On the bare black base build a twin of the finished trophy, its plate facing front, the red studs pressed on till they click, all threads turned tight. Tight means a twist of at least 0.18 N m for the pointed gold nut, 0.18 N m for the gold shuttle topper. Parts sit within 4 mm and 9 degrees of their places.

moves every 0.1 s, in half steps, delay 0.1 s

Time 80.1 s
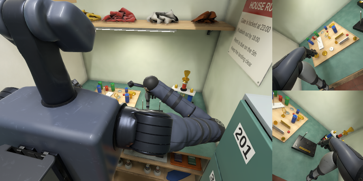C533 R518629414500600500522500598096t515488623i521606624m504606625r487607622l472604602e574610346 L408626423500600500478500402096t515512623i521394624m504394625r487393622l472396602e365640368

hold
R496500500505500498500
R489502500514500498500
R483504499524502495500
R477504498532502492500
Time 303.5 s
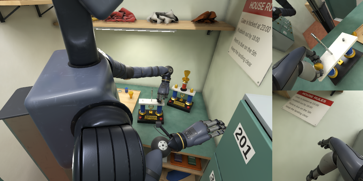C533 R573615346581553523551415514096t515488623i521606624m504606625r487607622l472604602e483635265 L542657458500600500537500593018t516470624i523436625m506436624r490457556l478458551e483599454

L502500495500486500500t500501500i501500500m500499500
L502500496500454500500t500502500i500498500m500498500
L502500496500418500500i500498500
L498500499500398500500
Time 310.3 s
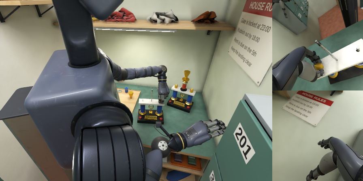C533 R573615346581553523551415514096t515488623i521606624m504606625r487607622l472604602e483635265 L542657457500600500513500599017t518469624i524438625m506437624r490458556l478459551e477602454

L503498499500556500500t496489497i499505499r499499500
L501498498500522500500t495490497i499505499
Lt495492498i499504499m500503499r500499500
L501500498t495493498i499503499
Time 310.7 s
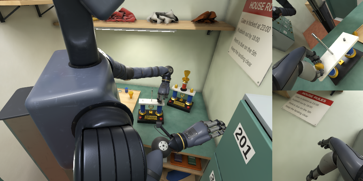C533 R573615346581553523552415514096t515488623i521606624m504606625r487607622l472604602e483635265 L542657457500600500537500593017t518470624i524437625m506437625r490457556l478459551e483600453

Lt496495498i500502499m500502499
L501500498500494500500t499498500i500501500m500501500
L501500498500482500500t501500500i500499500m500499500
L501500498500450500500t501501500i500498500m500498500e460506511
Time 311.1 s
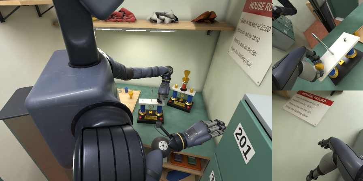C533 R574615346581553523552416514096t515488623i521606624m504606625r487607622l472604602e483635265 L542657457500600500531500595020t517471625i524436625m506437625r490457556l478459551e481600453

L498502499500416500500t501502500i500498500m500497500
L497500501500400500500
L497500501500396500500
L497500501500394500500t501499499
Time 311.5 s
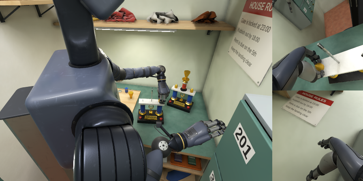C533 R573615346581553523551416514096t515488623i521606624m504606625r487607622l472604602e483635265 L542658457500600500464500593024t518474625i524435625m506434625r490457556l478459551e464604456

L498498499500402500500t499499500i500499500m500499500r500501502l500501501
L500498500499440497500t498500500r500503504l500501503
L501498498499478497500
Lr500501503l500500503
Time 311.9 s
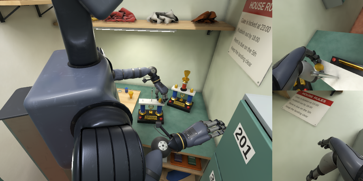C533 R573615346581553523551415514096t515488623i521606624m504606625r487607622l472604602e483635265 L542657457500600500426500567025t517474624i524434625m506433625r490460560l478460553e451604455

hold
hold
Lr500500501
L500500500500504500500t499497499i500501500m501500500r500500505l501501504
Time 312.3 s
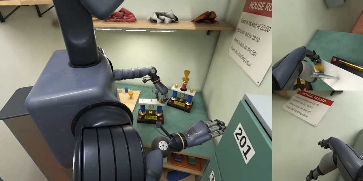C533 R573615346581553523551415514096t515488623i521606624m504606625r487607622l472604602e483635265 L542657457500600500426500567026t516474625i524434625m506433625r490460561l478460555e451604455

L500500500500508500500t500487497i499505499m500505499r500500503l501501503
L500500500500522500500t501478493i498510497m500510496r500499499l501500500
L502500501500540500500t502471490i498513496m500512495r500500497l501499498
L503500499500558500500t502474490r500500497l501499498
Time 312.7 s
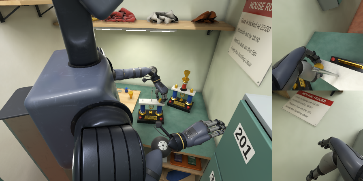C533 R573615346581553523551415514096t515488623i521606624m504606625r487607622l472604602e483635265 L542657457500600500438500578017t517469624i523436625m506437624r490459562l479460557e455604456

L503500497502574501500t501475491i499513496r500500497l500500498
L502500496500584500500t499478492i498512496m500509497l500500498
L500500496500586500500t497480493i498511497m500507498r500499497l500500498
L500500496500586500500t495483494i498509497m500505498l500499498
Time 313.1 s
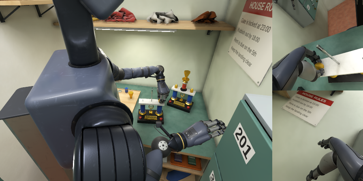C533 R574615346581553523552416514096t515488623i521606624m504606625r487607622l472604602e483635265 L542657457501600500491500600016t521469624i524437625m506438624r490459559l479460554e471602455

L499500497501586503500t493486495i499508498m500503499r500499497l500499498
L499498497501568503500t492488496i499507498m500502499l500499498
L498498499499534502500t492489497i499506499m501501500r500499498
L496498498500510500500t491490497i499506498m501500500
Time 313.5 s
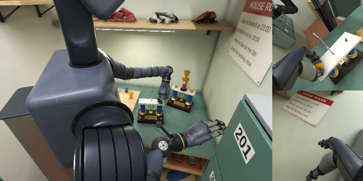C533 R574615346581554523552416514096t515488623i521606624m504606625r487607622l472604602e483635265 L543657457500600500536500593017t520469624i524436625m505439624r490458556l478458552e483599454

Lt492491497l500500499
Lt493492497i500505498r499499500
L503500497500498500500t498496499i500501500m500501500
L504500495500492500500t503500500i500498501r500501500l500500501
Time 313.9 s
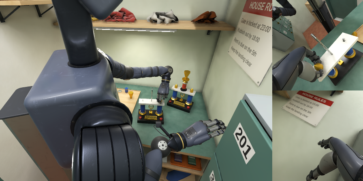C533 R573615346581553523551415514096t515488623i521606624m504606625r487607622l472604602e483635265 L542657457500600500536500593018t516470624i524438624m506436625r490457556l478458551e482599454

L503500497500468500500t503501500i500497501m500499500r501501500
L501500498500430500500t501502500i500497500m500498500
L498500499500404500500
L497500501500396500500e399514514
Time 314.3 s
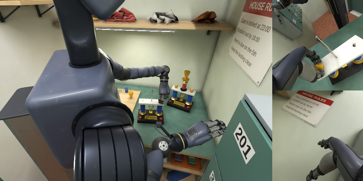C533 R574615346581554523552416514096t515488623i521606624m504606625r487607622l472604602e483635265 L542658457500600500492500600024t518473624i524434625m506434625r491458556l478458552e472602455

L497500501500396500500t500499500
L498498499501396498500
L500498500501396498500t499500500r500501502l500500501
L500498500501398498500i500499500m500499500r500502503
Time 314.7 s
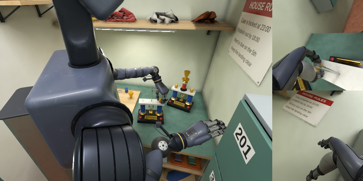C533 R574615346581553523551415514096t515488623i521606624m504606625r487607622l472604602e483635265 L542657457499600500424499565024t518473624i524434625m506434625r491458557l478458552e450603456

L502500496499400497500t499500500l500500501e433534464
L502500496501398498500r500500502l500500501e453572429
L500500500501414498500l500500501
L499498502501454498500r500500502l500500501
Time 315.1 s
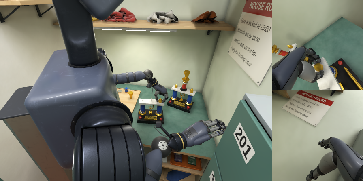C533 R573615346581553523551415514096t515488623i521606624m504606625r487607622l472604602e483635265 L542657457500600499400500500025t517473624i524433625m506433625r491459560l477458553e440613446

hold
L501502503502498501500l501500501
Ll501502502
hold
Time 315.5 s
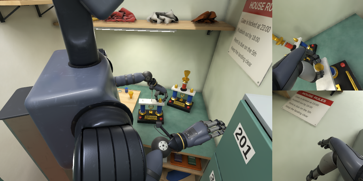C533 R574615346581553523552416514096t515488623i521606624m504606625r487607622l472604602e483635265 L542657457500600500400500494025t517474624i524433625m506433625r491460561l478459555e440614445

L499498497t498500500i500504500m500504500r499500505l501502505
hold
L500498500t499500500i500504500m500505500
Li500504500m501500500
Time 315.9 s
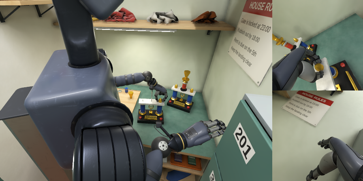C533 R574615346581553523552415514096t515488623i521606624m504606625r487607622l472604602e483635265 L542657457500600500400500494022t515474624i524437625m506437625r490460566l479461560e440614445

Li500504500m500499500
Lt500495499i500501500m500502499
L498500499500510500500t501484496i499505498m499508497r500500498l500500498
L498500499500528500500t501482495i498507497m500509497r500500497
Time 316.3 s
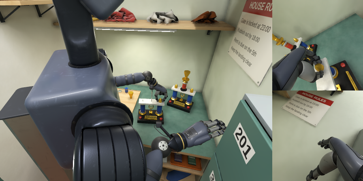C533 R574615346581553523552415514096t515488623i521606624m504606625r487607622l472604602e483635265 L542657457500600500400500497019t515471624i524438625m506437625r490460566l479461559e440613446

L500500500500540500500t502482495i498509497m500510497r500500497l501500497
L502498501500546500500t501482494m500510496r500500497
L500498500500538500500r500500497l501499497
L500498500500520500500t497480493i499510497m500510496r500500497
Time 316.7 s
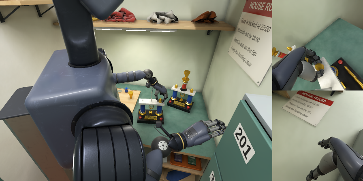C533 R574615346581553523551416514096t515488623i521606624m504606625r487607622l472604602e483635265 L542657457500600500404500527016t520470624i523439625m506439625r490460562l479461556e442609451

L499498497t496477492i498511496m500511495r500500497l500500498
Lt496475490i498513495m499512494r500499497l500500498
Lt496474490l500500498
L500498500t496474490r500499498l500499498
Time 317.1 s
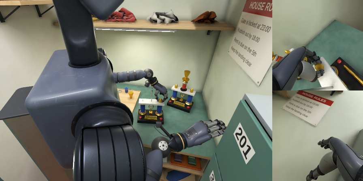C533 R574615346581553523552416514096t515488623i521606624m504606625r487607622l472604602e483635265 L542657457500600500404500529015t519470624i523440625m505439625r490459558l479460553e442608451

Li498511496m500513494r500499498
L501496503
hold
Lt495474490r499498499l500499499
L501496503500500500500
hold
L501496503500502500500t494474490
L501496503500518500500
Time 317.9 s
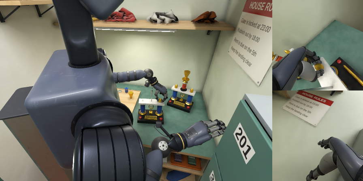C533 R574615346581553523552415514096t515488623i521606624m504606625r487607622l472604602e483635265 L542657457500600500404500529015t518470624i523440625m505439625r490457556l478458551e442608451

L501496503500536500500
L501496503500544500500
L501496503500546500500t492475490
L503496503500532500500
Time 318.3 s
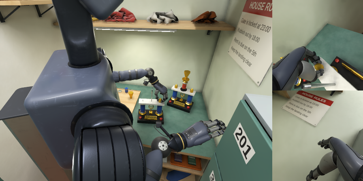C533 R573615346581553523551415514096t515488623i521606624m504606625r487607622l472604602e483635265 L542657457500600500415500552015t518469624i523440625m505439625r489457556l478458551e448607453

hold
hold
L503496503501516498500t491475489
L503496503501532498500
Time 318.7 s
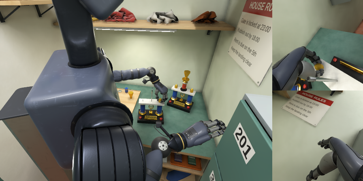C533 R573615346581553523551415514096t515488623i521606624m504606625r487607622l472604602e483635265 L542657457500600500421500561015t518469624i523439625m505439625r489457556l478458551e450606454

L503496503500540500500t490475489i499511496
L503496503500538500500
L504496502500524500500
Lt488476490
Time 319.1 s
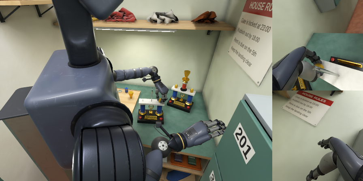C533 R573615346581553523551415514096t515488623i521606624m504606625r487607622l472604602e483635265 L542657457500600499438501579015t518469624i524439625m505439625r489457556l478458551e455606455

hold
hold
Lt496483494i499508497m501510496
Lt496494498i500503499m500503499
Lt500501500i500499500m500499500
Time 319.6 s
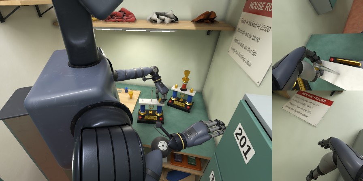C533 R573615346581553523551415514096t515488623i521606624m504606625r487607622l472604602e483635265 L542657457500600499439500580015t519469624i524440625m505439625r489457556l478458551e456606455

Lt498502500i499498500m499498500
Lt499502500i499497500m500497500
Lm500497500
hold
